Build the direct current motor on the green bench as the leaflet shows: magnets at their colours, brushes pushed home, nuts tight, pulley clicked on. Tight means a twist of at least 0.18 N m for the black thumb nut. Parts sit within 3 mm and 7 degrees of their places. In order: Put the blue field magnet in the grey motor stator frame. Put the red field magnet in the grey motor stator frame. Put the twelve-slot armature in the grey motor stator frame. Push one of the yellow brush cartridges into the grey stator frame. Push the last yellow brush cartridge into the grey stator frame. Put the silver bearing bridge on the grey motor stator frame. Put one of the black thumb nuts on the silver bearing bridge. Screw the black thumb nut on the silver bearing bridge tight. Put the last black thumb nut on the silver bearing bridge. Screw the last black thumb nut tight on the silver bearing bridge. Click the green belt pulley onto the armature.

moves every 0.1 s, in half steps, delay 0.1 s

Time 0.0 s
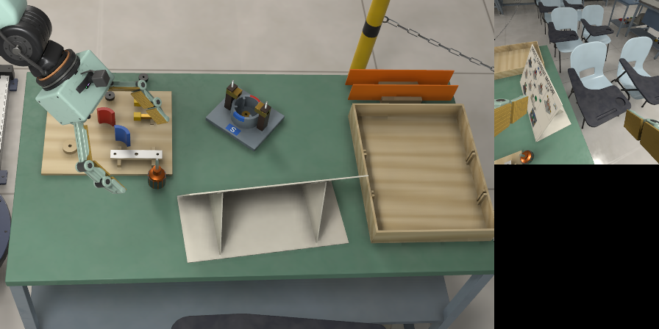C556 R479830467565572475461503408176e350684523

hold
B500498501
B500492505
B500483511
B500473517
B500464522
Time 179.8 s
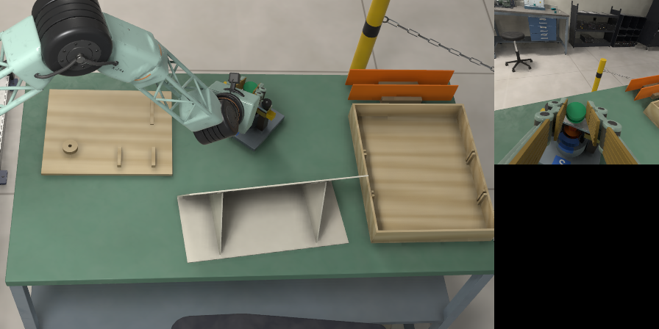C556 R540897571529556577594500465039e447756480

hold
R498500499500500500531
hold
hold
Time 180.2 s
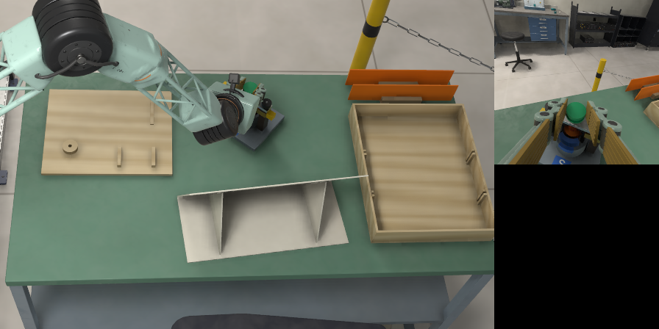C556 R540897571529556578594500465044e448756481

hold
hold
hold
R501498498
R498484493
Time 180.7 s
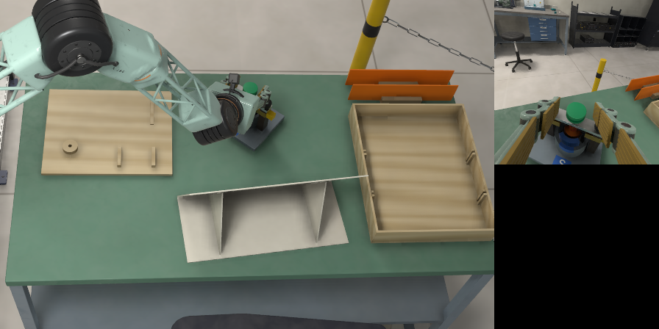C556 R540897571529556578594500465070e447756481

R495464484
R488442467
R482432452
R477432442
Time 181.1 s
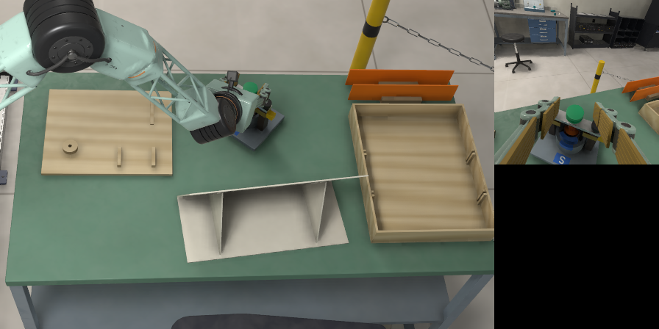C556 R538889566530556577593500464070e445750478

R478438440
R481452448
R487466464
R494486481
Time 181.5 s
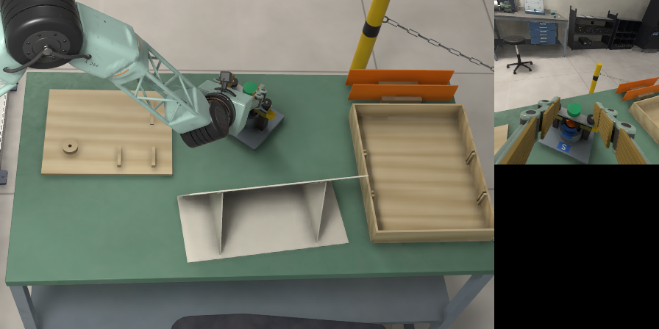C556 R534877555530556577593499464070e438738469

hold
hold
hold
hold
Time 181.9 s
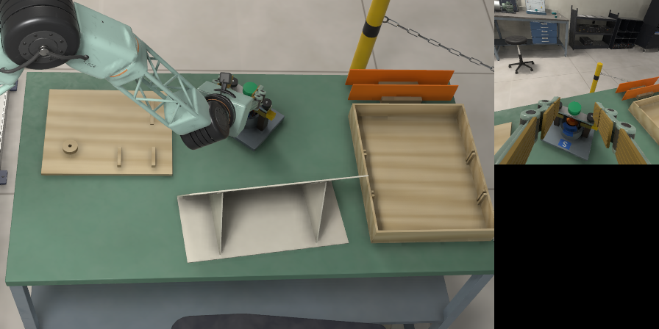C556 R533876553529556577594500465070e437736467

hold
hold
hold
hold
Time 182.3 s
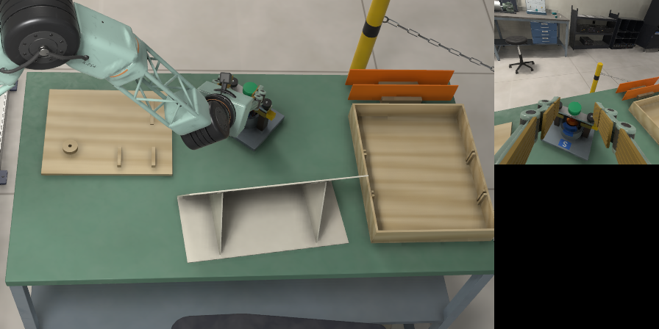C556 R533876553529556578594500465070e437737467

hold
hold
hold
hold
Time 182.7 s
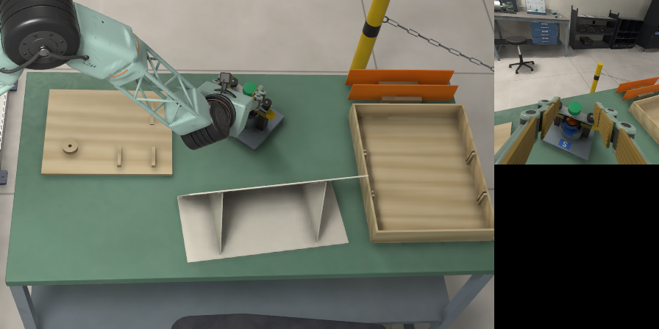C556 R533876553529556578594500465070e437737467

done
